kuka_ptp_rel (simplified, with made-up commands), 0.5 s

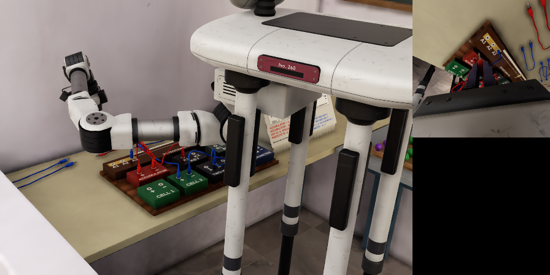R joints -54 88 77 91 74 103 -91, 738 34 1014, -19 -24 -95, 76 -64 1, 10. Torso joints 672. Base. Camera -440 1019 1676, 55 -72 -42, -79 -61 3

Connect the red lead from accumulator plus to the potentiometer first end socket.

PTP_REL {A1 8.09, A2 -8.87, A3 6.22, A4 -23.42, A5 -14.83, A6 1.34, A7 13.23}
GRIP(0.2)
SET_torso({t1 -1.4})
